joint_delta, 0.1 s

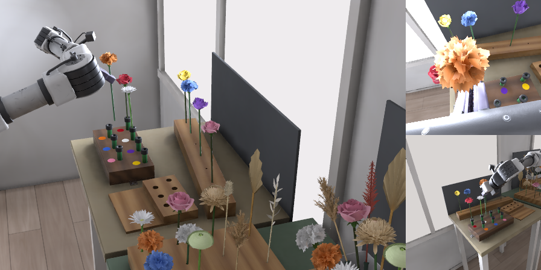R joints -4 109 -88 110 58 -99 101, 635 431 267, 77 13 -62, 18 -98 2, 4. Torso joints 664. Camera 678 -1294 927, 13 88 -45, 99 -14 1

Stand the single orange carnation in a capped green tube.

R444493479468493491518502
